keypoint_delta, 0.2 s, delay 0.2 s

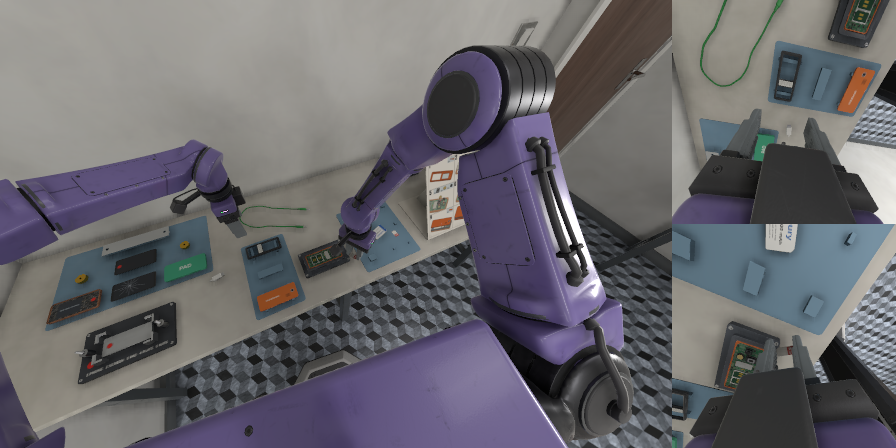R 60 630 340, 1 100 0, 85 -1 -53, 25. L -274 508 366, 0 100 0, 41 0 -91, 62. Base. Head -17 54. Camera 1532, 0 81 58, 100 0 0

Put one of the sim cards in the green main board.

R408504502517500511478501487 L500500500 B500500500
